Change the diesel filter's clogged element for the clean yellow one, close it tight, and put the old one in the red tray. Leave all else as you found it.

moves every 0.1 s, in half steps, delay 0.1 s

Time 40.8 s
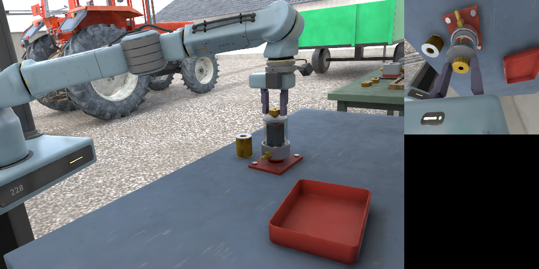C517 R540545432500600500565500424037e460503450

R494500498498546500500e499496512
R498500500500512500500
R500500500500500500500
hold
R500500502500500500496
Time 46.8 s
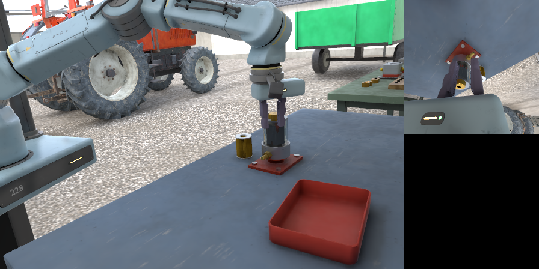C517 R528545414500600500402500481032e455480447

R506464538500510500500
R508484542498510502500
R508496546498508502500
R508500542500506500500
R507500530
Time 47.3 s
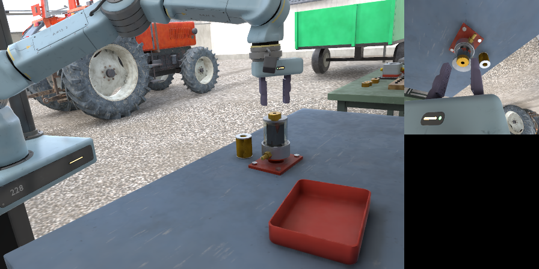C517 R530536425500600499401499490040e453478452

R503502518500502500500
hold
R500500500
hold
hold
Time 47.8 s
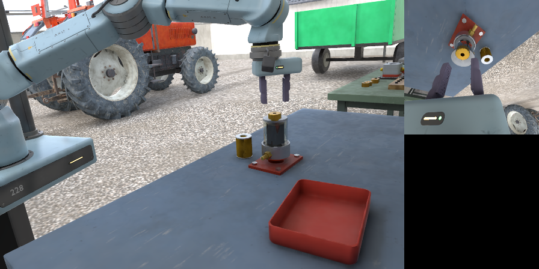C517 R531537429500600499400500492040e453479454

hold
R500512498
R500524498
R500534498
R502538498
R502532500
